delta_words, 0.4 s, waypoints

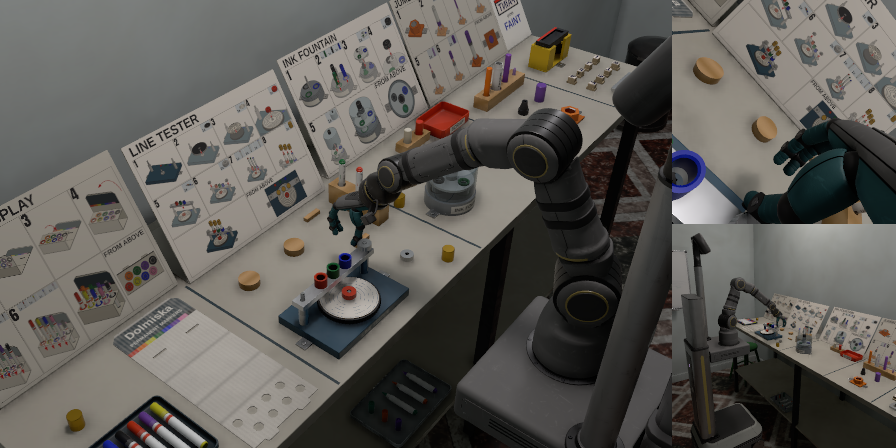R 18 984 1209, 0 100 0, -77 0 64, 36, tips 23 18 104, 20 67 105, 5 66 105. Base. Camera 1920, 0 62 78, 100 1 0

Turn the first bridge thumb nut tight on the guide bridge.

R right 20 down 1 near 5 tipaway 0 open 3t484495500i500500500m500500500 B500500500
